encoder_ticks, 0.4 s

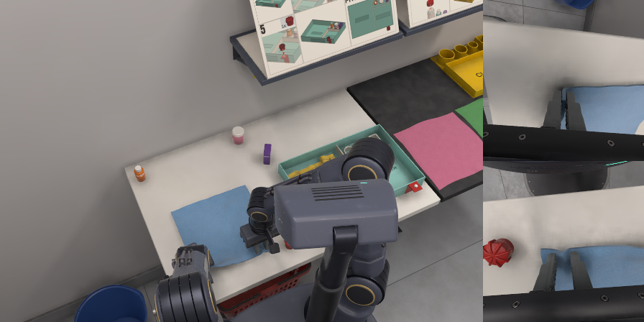R joints -42 25 -5 123 -19 46 53, 303 -39 16, 0 0 -100, 1 100 0, 19. L joints -100 15 -88 144 -9 20 -70, 310 151 25, 32 -10 -94, 95 3 32, 6. Torso joints 406. Base. Camera -293 269 1274, 57 -24 -79, -42 -91 -2
1575,2334,1995,3453,1828,2566,2650,19,910,2213,1048,3682,1947,2280,1246,6,406,0,0,2048

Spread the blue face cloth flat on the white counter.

1583,2328,1991,3462,1824,2560,2641,29,885,2213,1028,3687,1946,2282,1250,23,406,0,0,2048
